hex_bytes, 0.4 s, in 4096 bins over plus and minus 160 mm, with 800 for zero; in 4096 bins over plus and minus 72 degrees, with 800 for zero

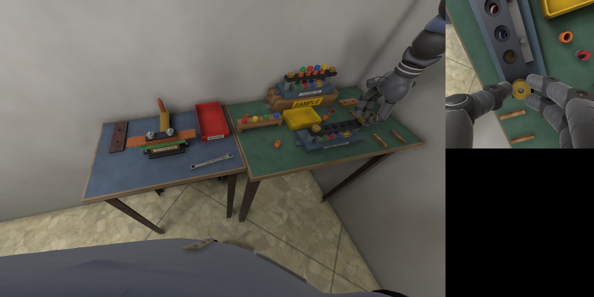R 541 447 478, 1 100 0, 15 -1 99, 18, tips 0 -22 176, 15 18 177, -15 19 177. Base. Camera 554, 0 80 60, 100 1 0

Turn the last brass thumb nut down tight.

807802802808803AD4FB7800800800800800800800800800800800800
